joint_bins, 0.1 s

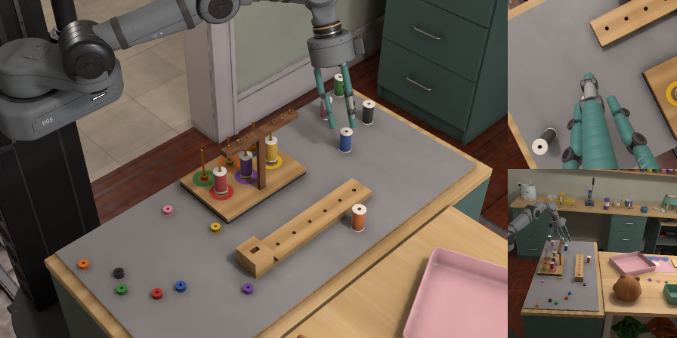R joints -31 -35 68 38 -51 84 33, 532 519 109, 43 -10 -90, 24 -94 22, 46. Torso joints 811. Camera 1376 -485 1136, -56 48 -67, 66 75 -2

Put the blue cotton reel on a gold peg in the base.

125 130 131 126 126 126 128 91 128
